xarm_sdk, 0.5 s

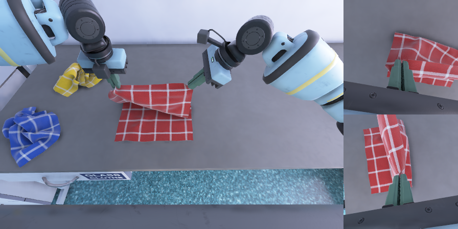R 563 -67 922, 12 57 -82, 99 0 15, 2. L 565 180 921, 15 1 -99, -1 -100 -1, 2. Base. Head 0 54. Camera 199 0 1264, 58 0 -81, 0 -100 0
right.set_servo_cartesian([562.8, -66.9, 922.3, 169.8, -34.0, 95.8])
right.set_gripper_position(15)
left.set_servo_cartesian([565.2, 180.2, 921.0, -179.4, -8.8, -0.9])
left.set_gripper_position(19)
base.move(0.0, 0.0, 0.0)
head.move(-0.1, 54.5)

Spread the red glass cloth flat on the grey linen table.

right.set_servo_cartesian([562.7, -67.3, 921.7, 169.8, -34.0, 95.7])
right.set_gripper_position(31)
left.set_servo_cartesian([565.3, 181.2, 920.8, -179.3, -8.8, -0.9])
left.set_gripper_position(9)
